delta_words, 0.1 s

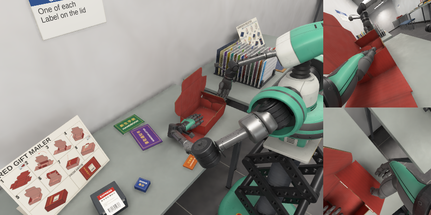R 323 829 1236, -49 69 -53, 23 69 68, 43, tips 15 18 124, 21 76 126, 4 76 125, -12 77 122, -28 79 110. L 150 923 1011, 38 88 29, -50 46 -73, 27, tips 51 -105 74, 26 -141 100, 5 -153 102, -18 -145 97, -39 -122 87. Base. Camera 930, -3 59 81, 100 6 0

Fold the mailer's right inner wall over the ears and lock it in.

R left 19 down 1 near 24 tipnear 4 ccw 1 tipleft 4 open 5t500496500i500502500m500501500r500500500l500501500 L right 1 down 15 near 3 tipnear 2 tipright 1 close 1t500501502i500501500m500500500r500500500l499499498 B500500500
